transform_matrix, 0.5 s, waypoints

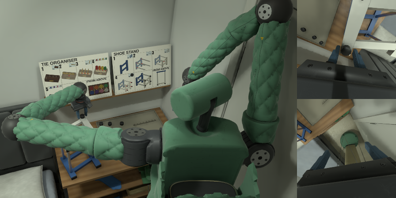R 444 -15 581, 0 0 -100, 0 -100 0, 110. L 666 572 303, 0 0 -100, -56 83 0, 40. Base. Camera -689 285 1579, 77 -7 -64, -4 -100 7
right matrix: 1.000 0.000 -0.002 0.444 0.000 -1.000 -0.002 -0.015 -0.002 0.002 -1.000 0.581; gripper: 0.110
left matrix: -0.827 -0.562 -0.002 0.666 -0.562 0.827 0.000 0.572 0.002 0.002 -1.000 0.303; gripper: 0.040
base: 0.000 0.000 0.000

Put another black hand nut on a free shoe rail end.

right matrix: 1.000 0.000 -0.001 0.444 0.000 -1.000 -0.001 -0.015 -0.001 0.001 -1.000 0.581
left matrix: -0.801 -0.596 -0.054 0.661 -0.593 0.803 -0.059 0.558 0.078 -0.016 -0.997 0.336
